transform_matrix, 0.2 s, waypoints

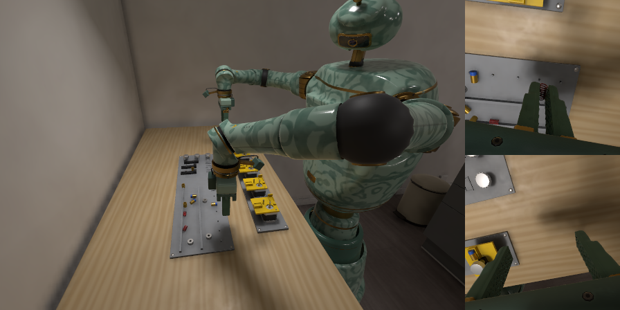R 429 -374 147, -1 0 -100, 0 -100 0, 78. L 501 165 85, 0 -1 -100, 12 99 -1, 9. Base. Camera 567 620 495, -16 -87 -47, -99 17 1
right matrix: 1.000 -0.001 -0.007 0.429 -0.001 -1.000 0.002 -0.374 -0.007 -0.002 -1.000 0.147; gripper: 0.078
left matrix: -0.993 0.121 0.002 0.501 0.121 0.993 -0.006 0.165 -0.002 -0.006 -1.000 0.085; gripper: 0.009
base: 0.000 0.000 0.000

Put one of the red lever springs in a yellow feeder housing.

right matrix: 1.000 0.004 -0.006 0.429 0.004 -1.000 0.001 -0.373 -0.006 -0.001 -1.000 0.147
left matrix: -0.880 0.475 -0.011 0.461 0.475 0.880 0.002 0.149 0.010 -0.004 -1.000 0.091; gripper: 0.000
